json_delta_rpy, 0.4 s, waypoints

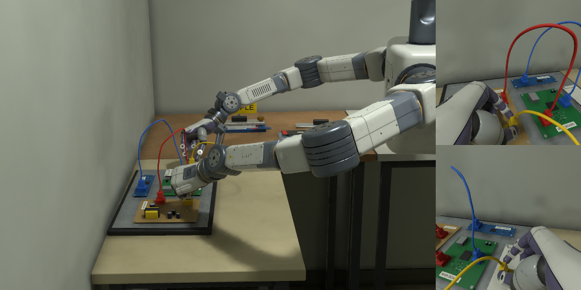R 688 -105 70, -5 68 -73, 99 12 4, 4, tips 15 34 124, 16 61 126, 7 45 63, -10 43 56, -21 42 51. L 651 153 70, 10 -67 -73, -99 -9 -4, 4, tips 15 -34 124, 16 -61 125, 7 -44 64, -10 -43 57, -22 -41 52. Base. Camera 332 1670 678, 15 -94 -30, -99 -15 -3

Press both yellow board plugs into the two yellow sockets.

{"right": {"position": {"x": 0.0, "y": -0.3, "z": 0.6}, "rotation": {"roll": -0.1, "pitch": -0.1, "yaw": 0.0}, "grip": 0.00, "thumb": {"thumb_x": 0.8, "thumb_y": 6.0, "thumb_z": -1.4}, "index": {"index_x": 0.7, "index_y": -5.8, "index_z": -1.5}, "middle": {"middle_x": 0.0, "middle_y": 0.0, "middle_z": 1.6}, "ring": {"ring_x": 0.0, "ring_y": -1.0, "ring_z": 1.0}, "little": {"little_x": 0.0, "little_y": 0.0, "little_z": 1.0}}, "left": {"position": {"x": 0.0, "y": 0.1, "z": -0.2}, "rotation": {"roll": -0.2, "pitch": 0.0, "yaw": 0.4}, "grip": 0.00, "thumb": {"thumb_x": 1.0, "thumb_y": -6.8, "thumb_z": -1.8}, "index": {"index_x": 0.9, "index_y": 6.6, "index_z": -1.8}, "middle": {"middle_x": 0.0, "middle_y": -0.1, "middle_z": 0.2}, "ring": {"ring_x": -0.1, "ring_y": 0.0, "ring_z": 0.3}, "little": {"little_x": 0.7, "little_y": 0.0, "little_z": 0.5}}, "base": {"forward": 0.1, "left": 0.0, "turn_left": 0.0}}
